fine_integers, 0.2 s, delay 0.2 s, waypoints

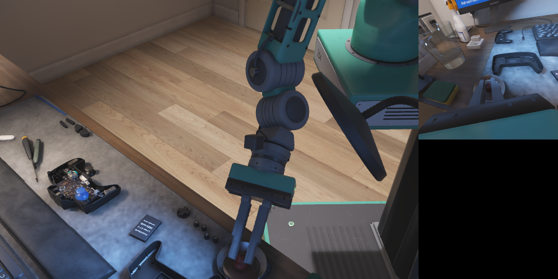R 386 397 35, 31 76 -57, 93 -38 0, 16. Camera 441 851 630, -1 -79 -61, -100 1 -1
38594,39741,3470,-19958,-13410,-10416,1592

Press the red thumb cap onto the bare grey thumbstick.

43545,36702,7470,-19881,-13483,-10373,0
